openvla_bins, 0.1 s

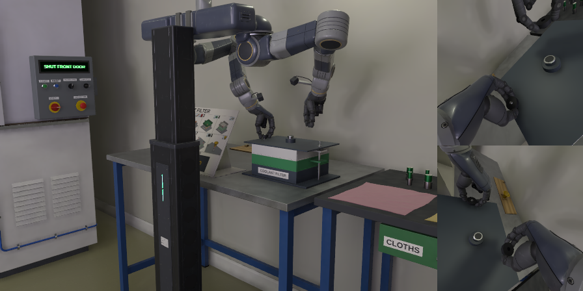R 365 -89 1600, 1 99 17, -2 -17 99, 23, tips 15 25 125, 24 64 126, 6 64 125, -10 43 56, -22 42 51. L 196 -44 1713, 1 98 17, -87 9 -49, 22, tips 15 -27 124, 23 -66 125, 5 -63 125, -10 -43 56, -22 -41 51. Base. Camera 1270, -1 -99 -17

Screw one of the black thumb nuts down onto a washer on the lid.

128 128 128 128 128 128 22 128 128 128 128 128 128 128 128 128 128 128 128 128 128 128 128 128 128 128 148 131 20 128 128 128 128 128 128 128 128 128 128 128 128 128 128 128 128 128 128
